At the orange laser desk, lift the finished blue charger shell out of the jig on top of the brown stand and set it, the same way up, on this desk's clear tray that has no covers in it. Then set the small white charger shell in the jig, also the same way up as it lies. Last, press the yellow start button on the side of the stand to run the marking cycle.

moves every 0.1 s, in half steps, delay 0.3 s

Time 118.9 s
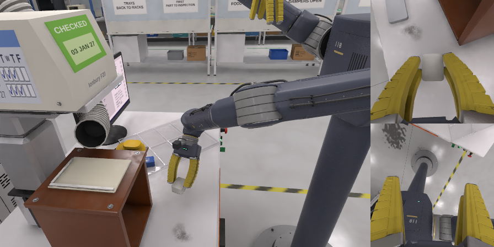C530 R565526455500600500487500599110e550494536 L489654403473574438408500540042e542565377

L493466489500512500500e498474469
L488440480500522500500
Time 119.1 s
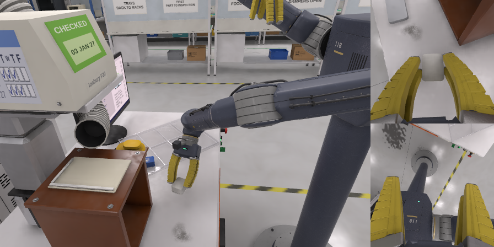C530 R565526455500600500487500599110e550494536 L489654404473574438408500540042e542565377

L481420473500530500500
L478404469500534498500
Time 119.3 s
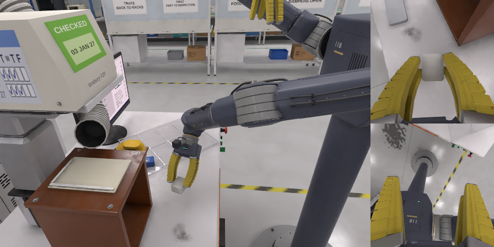C530 R565526455500600500487500599110e550494536 L488652403471574439409500542042e542563376

L478398467500536498500
L478396467500538500500e517418419
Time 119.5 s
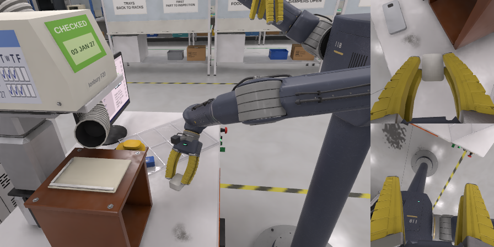C530 R565526455500600500487500599110e550494536 L487645401466574442414500551042e541559371

L476398467500538500500e523426418
L474404466500538500500e529434421
